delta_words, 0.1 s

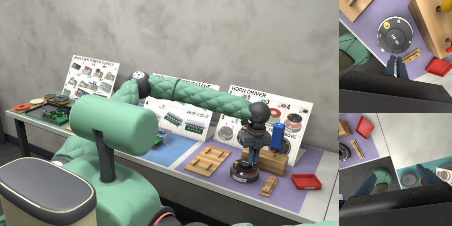R 594 492 901, 0 100 0, 82 0 -57, 110. L 342 717 1157, 0 100 1, 99 0 14, 8. Camera 828, 0 40 92, 100 0 0

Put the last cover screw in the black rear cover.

R right 1 tipaway 0 L left 9 down 20 ccw 2 close 3
